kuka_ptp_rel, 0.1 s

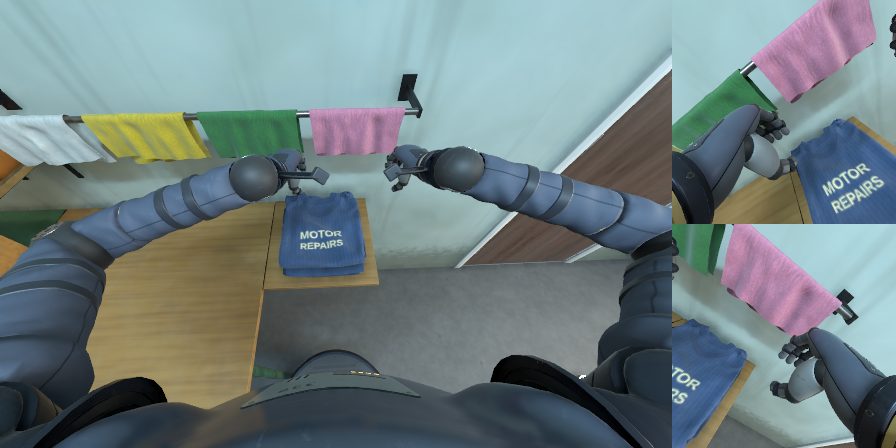R joints 68 57 -73 125 32 -66 69, 550 -173 1148, 27 11 -96, 96 10 28, 38, tips 15 20 125, 21 73 126, 4 73 125, -13 74 122, -27 76 109. L joints 63 36 -69 121 24 -82 72, 550 69 1148, 28 -11 -95, -95 9 -29, 37, tips 14 -21 124, 21 -73 125, 4 -73 125, -13 -74 122, -28 -76 109. Torso joints 852. Base. Head -3 55. Camera 123 -4 1553, 58 -3 -81, -5 -100 0

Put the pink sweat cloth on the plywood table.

R: PTP_REL {A1 2.07, A2 0.02, A3 1.02, A4 0.21, A5 2.87, A6 -1.41, A7 -1.06}
R: GRIP(37.7)
L: PTP_REL {A1 2.06, A2 -1.56, A3 0.91, A4 -0.39, A5 1.96, A6 -2.07, A7 -0.35}
L: GRIP(37.4)
SET_torso({t1 -0.9})
